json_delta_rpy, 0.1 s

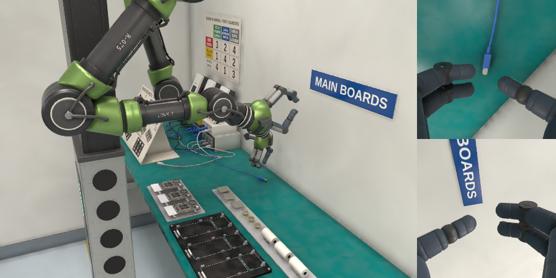R 388 -231 1263, 98 -4 20, -20 1 98, 21, tips 0 -20 129, 12 18 131, -12 19 131. L 539 166 871, 0 0 -100, 89 45 0, 23, tips 0 20 130, 12 -20 131, -12 -20 131. Base. Camera -212 -1031 1557, 37 85 -38, 92 -39 0

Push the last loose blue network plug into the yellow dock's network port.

{"left": {"position": {"x": -1.7, "y": -2.5, "z": -15.5}, "rotation": {"roll": -0.4, "pitch": 0.2, "yaw": -1.6}, "grip": 0.24, "thumb": {"thumb_x": 0.0, "thumb_y": 7.2, "thumb_z": 0.1}, "index": {"index_x": 0.0, "index_y": -5.5, "index_z": -0.2}, "middle": {"middle_x": 0.0, "middle_y": -5.7, "middle_z": 0.0}}}
